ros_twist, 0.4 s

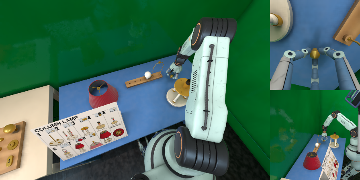R 462 -288 54, 0 0 -100, 100 -7 0, 23, tips 0 -20 146, 17 10 146, -16 9 145. Base. Head -18 61. Camera 35 189 793, 46 -15 -87, -31 -95 0

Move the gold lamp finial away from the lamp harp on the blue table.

twist: {linear: {x: -0.006, y: 0.015, z: 0.262}, angular: {x: 0.00, y: 0.00, z: 0.00}}
gripper: {position: 0.008}
thumb: {thumb_x: 0.000, thumb_y: 0.000, thumb_z: 0.000}
index: {index_x: 0.000, index_y: 0.000, index_z: 0.000}
middle: {middle_x: 0.000, middle_y: 0.000, middle_z: 0.000}
cmd_vel: {linear: {x: 0.000, y: 0.000}, angular: {z: 0.000}}
head: {pan: 0.00, tilt: 0.00}
